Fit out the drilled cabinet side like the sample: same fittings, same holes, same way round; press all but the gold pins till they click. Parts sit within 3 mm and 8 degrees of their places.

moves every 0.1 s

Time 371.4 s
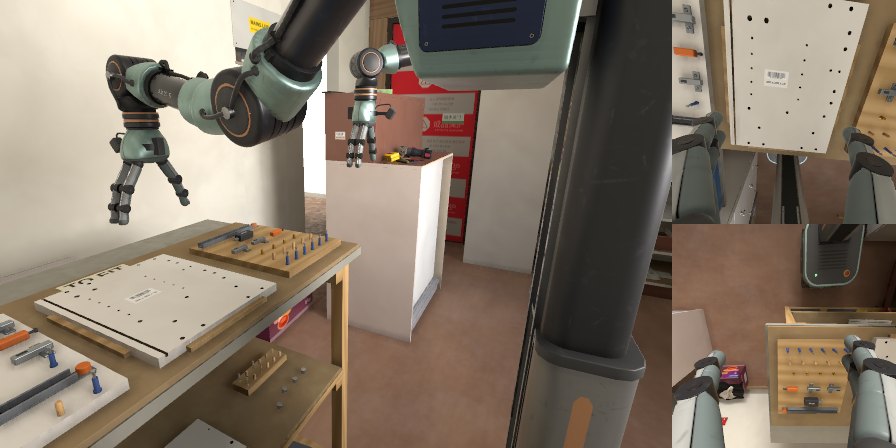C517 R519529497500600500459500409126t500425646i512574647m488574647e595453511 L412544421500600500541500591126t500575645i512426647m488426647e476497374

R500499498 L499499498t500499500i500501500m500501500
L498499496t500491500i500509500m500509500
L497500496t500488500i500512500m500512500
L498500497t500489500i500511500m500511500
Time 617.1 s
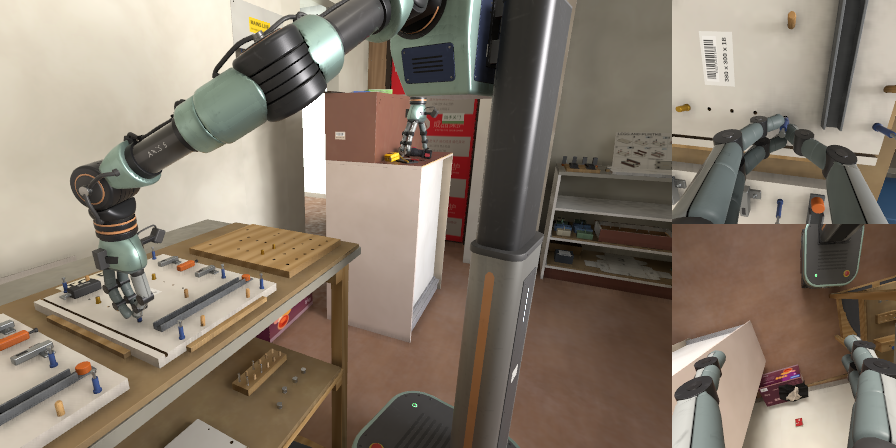C517 R573529596500600500435500424126t500425646i512574647m488574647e651455589 L410584393495599512588510454000t500508645i512492647m488496644e483489378

L500504499
L501504499i500511495
L501503500
hold
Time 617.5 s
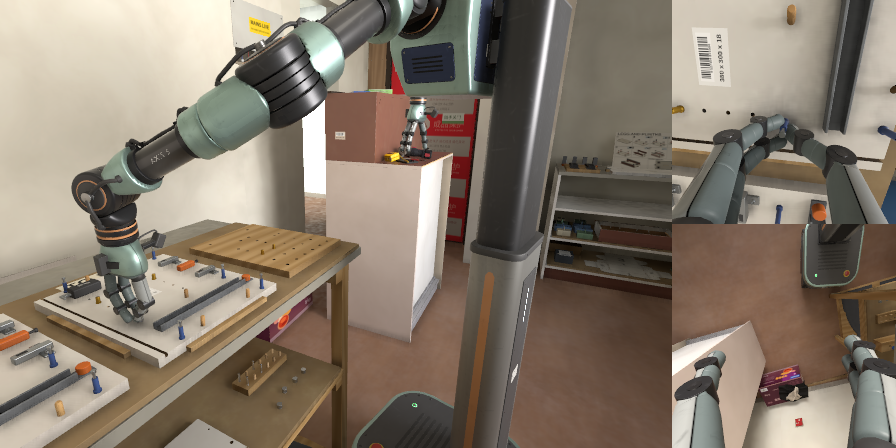C517 R573529596500600500435500424126t500425646i512574647m488574647e651455589 L410586394495599512588510454000t500508645i512492647m488496644e483491380

L500500499
hold
hold
Lt500497499i500506498
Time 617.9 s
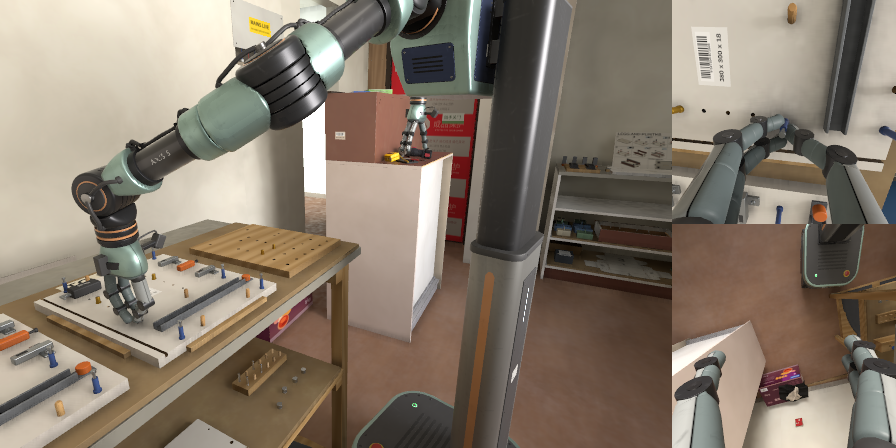C517 R573529596500600500435500424126t500425646i512574647m488574647e651455589 L410586394495599512588510454000t500508645i512492647m488496644e483491380

Lt500499500i500501500m500500501
Lt500502500i500498500m500498500
L500499499t500503500i500497500m500497500
Lt500504500i500497500m500495500
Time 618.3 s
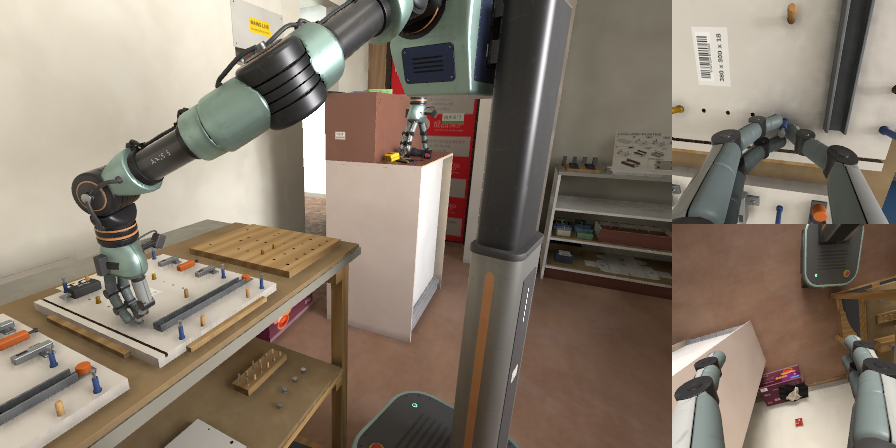C517 R573529596500600500435500424126t500425646i512574647m488574647e651455589 L410586394495599512588510454000t500509646i512490647m488496644e483491380

Lt500508500i500493500m500492501
L501499499m500492502
Lt500504500i500496500m500494502
Li500499499m500496501
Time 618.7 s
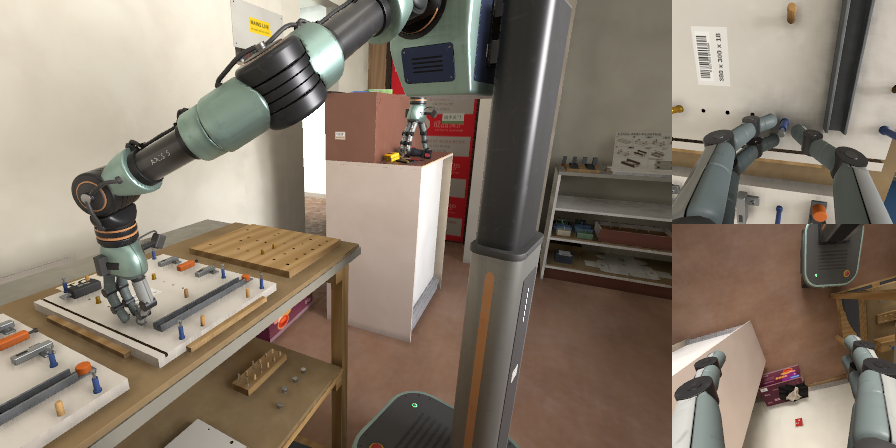C517 R573529596500600500435500424126t500425646i512574647m488574647e651455589 L410587393495599512588510454013t500516646i512484647m488488646e483491380

Lm500497501
hold
L500498499
L500489500498500500500
L501472502494500501500
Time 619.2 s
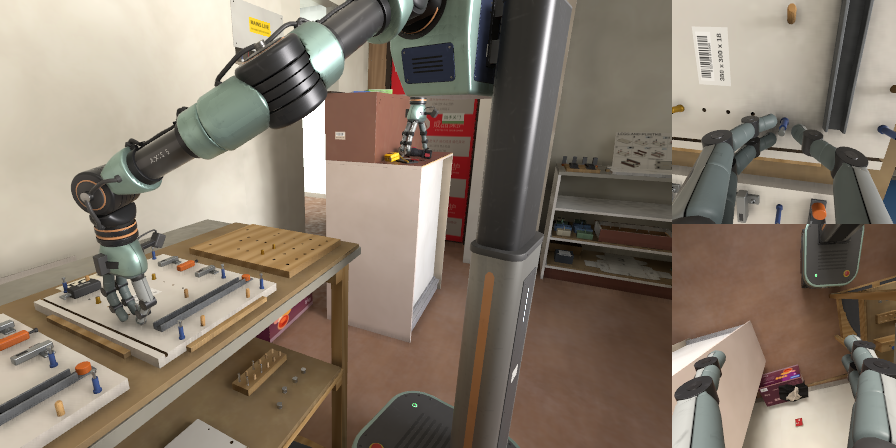C517 R573529596500600500435500424126t500425646i512574647m488574647e651455589 L410585393496599511589509454015t500517646i512484646m488484647e483490379

L501469507491500503500
L501483513492500503500
L501498514494500502500
L501505507
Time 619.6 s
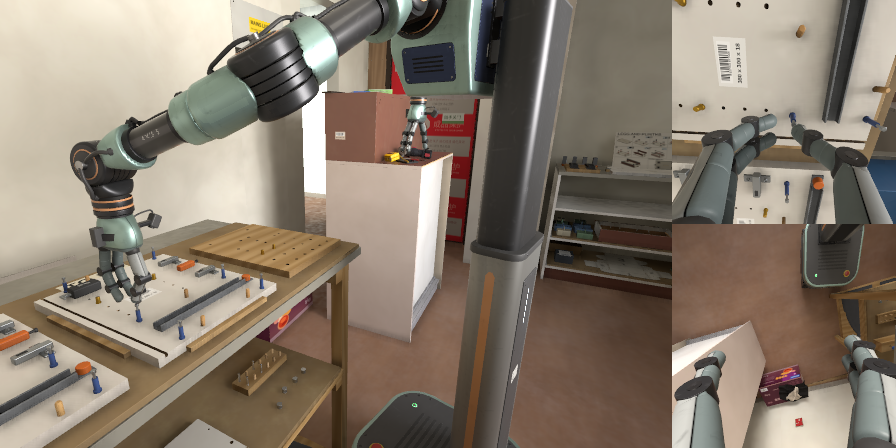C517 R574529596500600500435500424126t500425646i512574647m488574647e651455589 L407578397500600501589501454016t500517646i512484646m488484647e480490382

L501509499
L501513495
L501515495t500502501
Lt500504502
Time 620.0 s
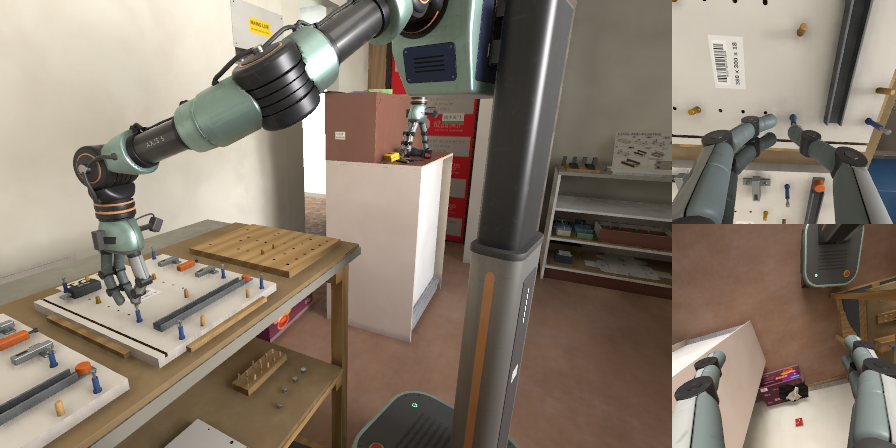C517 R574529597500600500435500424126t500425646i512574647m488574647e651455589 L408579397500600499589500454012t500513643i512484646m488484647e480492384

Lt500506503
Lt500508504
Lt500508504
L499507498t500515504i500495500m500495500
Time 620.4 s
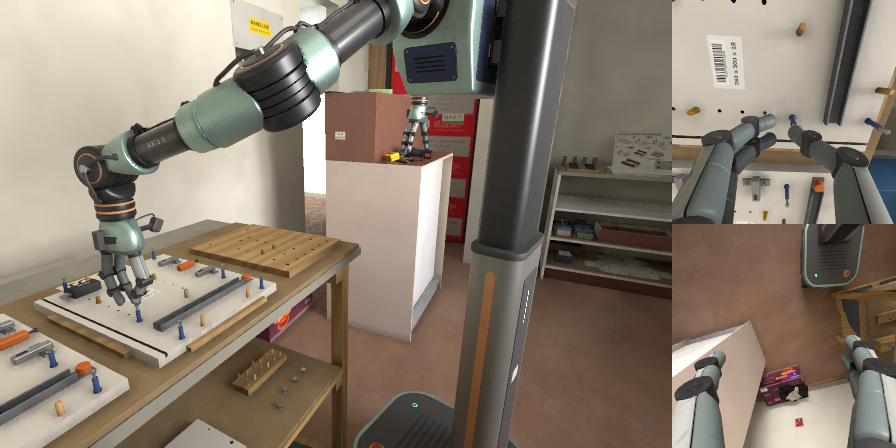C517 R574529597500600500435500424126t500425646i512574647m488574647e651455589 L408579397500600499589499453012t500513643i512484646m488484647e480492384

L500498498t500516504
L508492501t500517504
L520489508502500500500t500504501
L536491514t500496499m500499500
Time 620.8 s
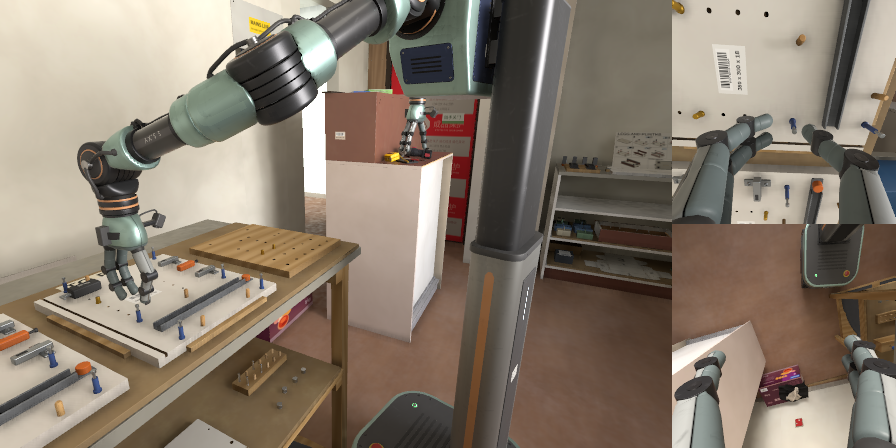C517 R573529596500600500435500424126t500425646i512574647m488574647e651455589 L409578400500600500589500454032t500529647i512479646m488480647e481489380

L548495518502500499500t500493498
L554498522
L554500523502500499500
L554500524t500499500
